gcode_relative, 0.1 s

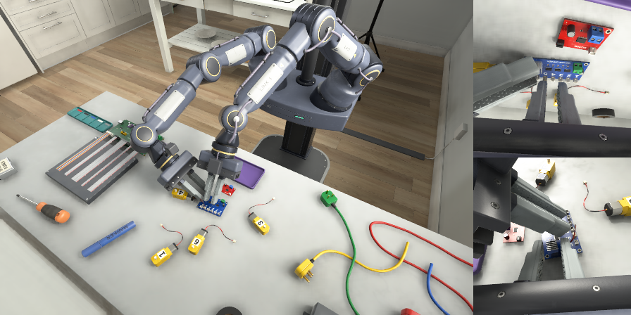R 705 -31 20, 0 83 -56, 100 1 0, 21. L 712 3 35, 66 8 -74, -12 99 0, 13. Camera 989 257 610, -57 -35 -74, -52 85 -1

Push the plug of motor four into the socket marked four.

T1 G91 G1 X0.3 Y0.4 Z-0.3
